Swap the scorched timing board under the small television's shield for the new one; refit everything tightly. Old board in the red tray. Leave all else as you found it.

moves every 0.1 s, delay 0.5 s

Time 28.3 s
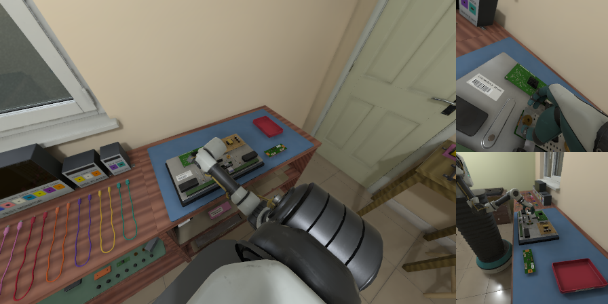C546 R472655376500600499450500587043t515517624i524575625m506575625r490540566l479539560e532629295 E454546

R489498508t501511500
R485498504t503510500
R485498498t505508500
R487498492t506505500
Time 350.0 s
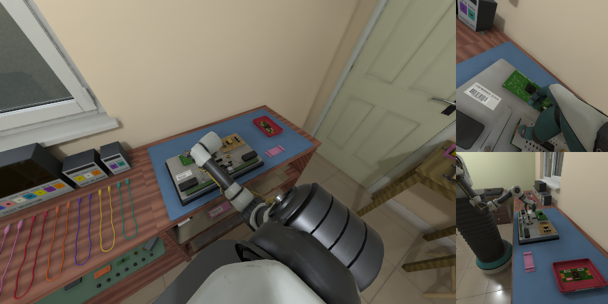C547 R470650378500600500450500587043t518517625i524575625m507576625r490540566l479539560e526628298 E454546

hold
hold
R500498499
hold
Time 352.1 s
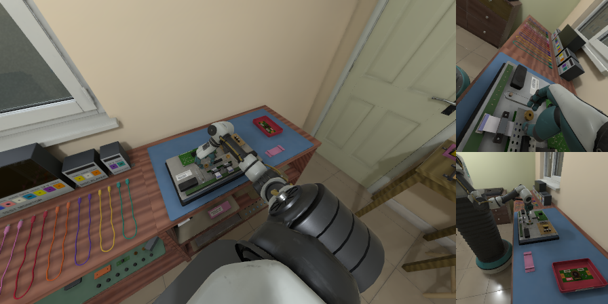C547 R474655374500600500404500472032t515523625i523570625m507570625r490540566l478539559e537615317 E454546

Ri500495500m500496500
Rt500504499i500498500m500499500
Rt501509497i500497499m500498499r500500498l500500498
Rt501511496i499497498m500497498r500500497
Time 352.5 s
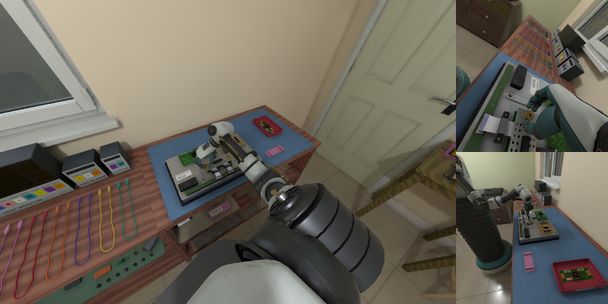C547 R473655374500600500404500472023t515528625i523566625m507567625r490540566l479539559e537615317 E454546

R500499499500502500500t501509497l501500497
R499498499500512500500t501510497i499496499m499496498r500500497
R499498498500523500500t502512496i500495498m499495498r500500497l501500498
R500498498500530500500t502513496r500500497l500500498
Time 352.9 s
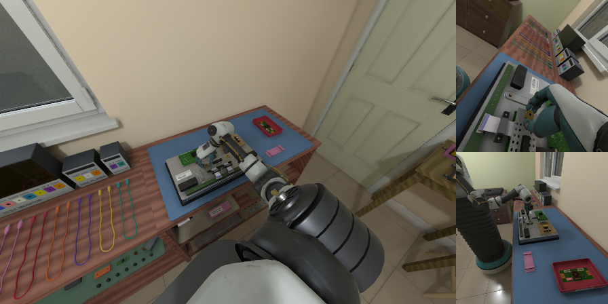C547 R473655374500600500404500472017t515531625i523562626m507564625r490540566l479539559e537615317 E454546

R500498499501531500500t502515495i499494498m500494498r500500497l500500498
R499498499501532500500t502515495r500500497l500500498
R499498499500532500500t502516495i498493498m500492497l500501498
R499498499500532500500i499492498r500501498l500501498
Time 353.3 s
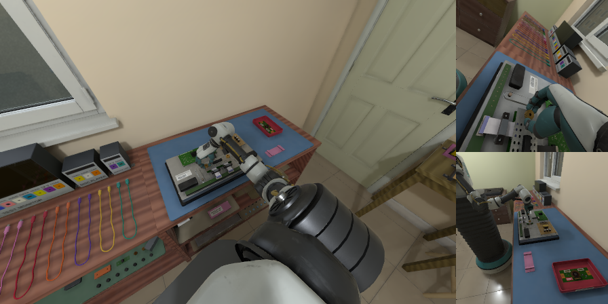C547 R474655374500600500402500481015t515532624i523562625m506563624r490540563l479539556e539615316 E454546

R499498499500532500500t503517495l500501498
R499498499500532499500t503517494r499501498
R499498499500532500500r499501499l500501499
R500498500500532499500
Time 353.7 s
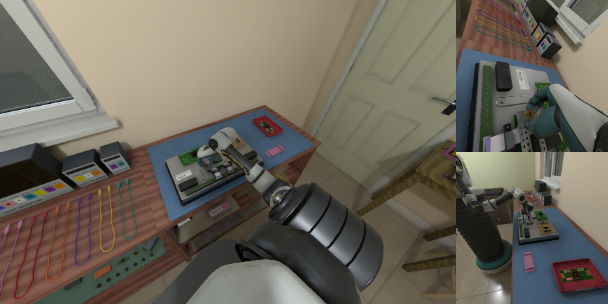C547 R474655374500600500402500522014t514533624i523562624m506563624r491540559l479540554e545619310 E454546

R500498500501532499500t504516495i498494498r500502499l500501499
R500498500501532499500t504512496i498496498m500493497
R500499500501532499500t504513496i498495498
R501499500500532499500t504514496i499494498m500492497
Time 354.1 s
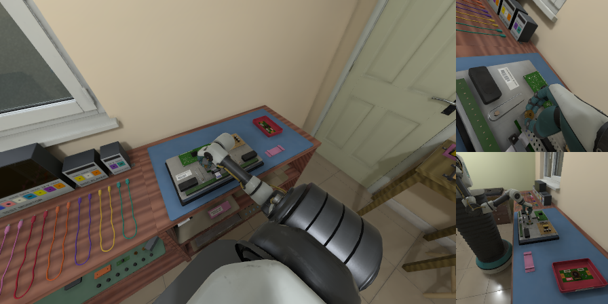C546 R473655374500600499420500560014t514533624i524561625m506563624r490541557l479541552e544624302 E454546

R501498500500532500500t505516495i499493498
R500499500500532500500t505517495i498492498m499492497
R500499500500531499500
R500498500500532499500t506516495i498493498
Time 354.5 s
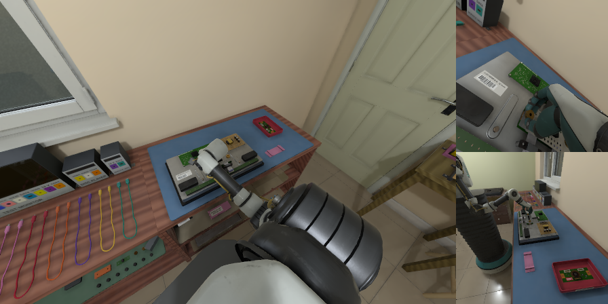C546 R474655374500600500452500588014t514533624i524561625m506563624r490543556l478542551e534630294 E454546

R501498499500530499500
R501499499501520499500t507513496i499495498m500495498
Rt508512496m500497499
R500498499500502500500t508510497i499495498m500499500
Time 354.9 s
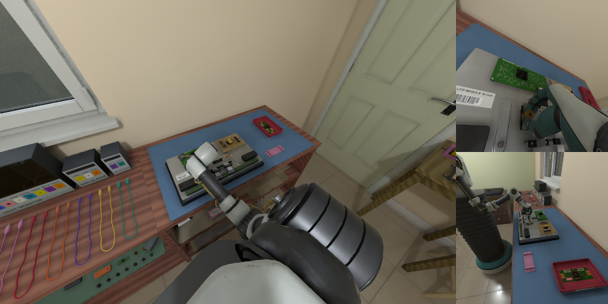C546 R474655375499600500492500600014t513533624i524561625m506562624r490543556l478542551e523632289 E454546

Ri499494498
R499498500t508511497i498492498m500498499
Rt504506499i499496499m500499500
Rt499500500i499500500m500499500
